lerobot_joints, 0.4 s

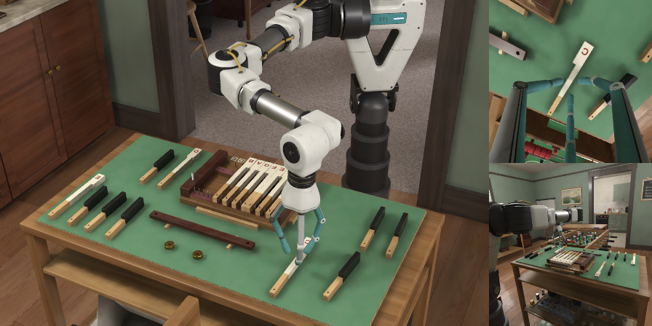R joints 89 44 -89 83 87 -90 -19, 669 -312 56, -2 -3 -100, 54 84 -3, 35, tips 0 -24 199, 21 12 200, -21 12 200. Torso joints 341. Base. Camera 1845 -456 1072, -84 2 -54, 4 100 -3
{"j1.pos": 89.3, "j2.pos": 44.0, "j3.pos": -89.3, "j4.pos": 82.9, "j5.pos": 87.0, "j6.pos": -89.9, "j7.pos": -18.6, "grip.pos": 20, "thumb_x.pos": 0.0, "thumb_y.pos": -23.9, "thumb_z.pos": 199.4, "index_x.pos": 20.9, "index_y.pos": 12.3, "index_z.pos": 200.0, "middle_x.pos": -20.8, "middle_y.pos": 12.1, "middle_z.pos": 199.7, "t1.pos": 340.6, "forward.pos": 0.0, "left.pos": 0.0, "turn_left.pos": 0.0}

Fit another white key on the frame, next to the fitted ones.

{"j1.pos": 88.3, "j2.pos": 44.0, "j3.pos": -89.6, "j4.pos": 83.0, "j5.pos": 86.4, "j6.pos": -88.8, "j7.pos": -18.3, "grip.pos": 20, "thumb_x.pos": 0.0, "thumb_y.pos": -23.5, "thumb_z.pos": 199.3, "index_x.pos": 21.0, "index_y.pos": 12.4, "index_z.pos": 200.0, "middle_x.pos": -20.8, "middle_y.pos": 12.2, "middle_z.pos": 199.7, "t1.pos": 340.7, "forward.pos": -0.1, "left.pos": 0.1, "turn_left.pos": 0.0}
